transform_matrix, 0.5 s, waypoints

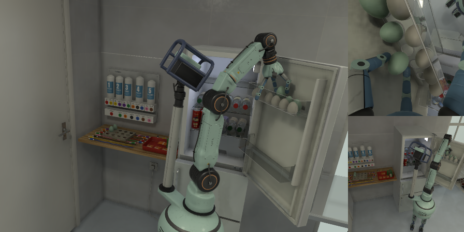R 313 -106 688, 38 -19 -91, -12 96 -26, 97, tips 0 -45 146, 97 56 127, -10 8 148. Base. Camera -834 -767 925, 59 75 -31, 80 -60 7
matrix: -0.917 -0.124 0.379 0.313 -0.209 0.959 -0.193 -0.106 -0.339 -0.256 -0.905 0.688; gripper: 0.097; thumb: 0.000 -0.045 0.146; index: 0.097 0.056 0.127; middle: -0.010 0.008 0.148
base: 0.000 0.000 0.000

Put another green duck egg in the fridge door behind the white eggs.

matrix: -0.941 -0.142 0.308 0.311 -0.200 0.965 -0.167 -0.108 -0.274 -0.219 -0.937 0.663; gripper: 0.082; thumb: 0.000 -0.035 0.145; index: 0.098 0.056 0.126; middle: -0.007 -0.001 0.145
